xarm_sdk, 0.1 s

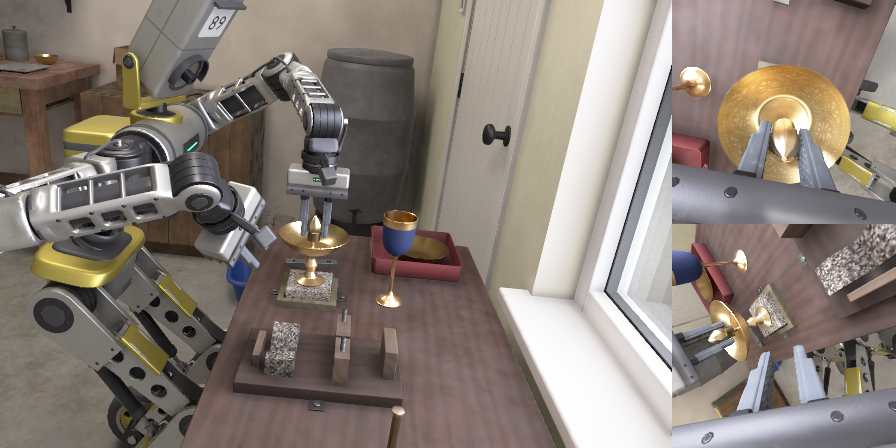R 306 -331 168, 29 62 -73, -30 -66 -69, 22. L 388 -151 143, 0 0 -100, -100 0 0, 28. Base. Camera 430 -1142 550, 0 93 -37, 100 4 9
right.set_servo_cartesian([305.6, -331.4, 167.8, -136.6, -0.1, -24.5])
right.set_gripper_position(173)
left.set_servo_cartesian([388.3, -150.9, 142.6, 180.0, -0.1, -89.7])
left.set_gripper_position(215)
base.move(0.0, 0.0, 0.0)

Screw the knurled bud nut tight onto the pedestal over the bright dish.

left.set_servo_cartesian([388.4, -151.0, 138.9, 180.0, -0.1, -89.7])
left.set_gripper_position(1)
base.move(-0.2, 0.0, 0.0)
